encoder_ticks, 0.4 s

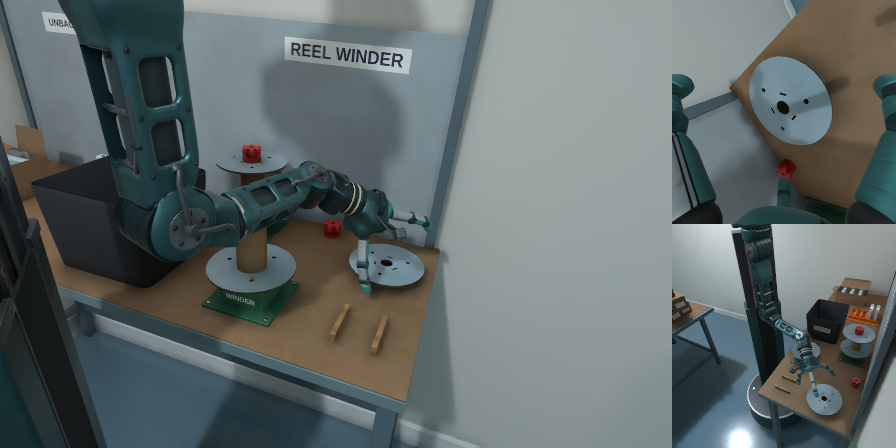R joints -27 -5 95 -55 -40 -99, 495 127 91, 51 15 -84, -82 37 -44, 148, tips 0 -105 138, 90 52 140, -89 52 140. Torso joints 797. Base. Camera 64 -456 514, 42 78 -46, 89 -44 8
1746,1990,3134,1427,1595,916,148,0,-105,138,90,52,140,-89,52,140,797,0,0,2048

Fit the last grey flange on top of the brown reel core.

1738,1984,3123,1410,1631,928,148,0,-104,139,91,52,139,-90,52,139,797,0,0,2048
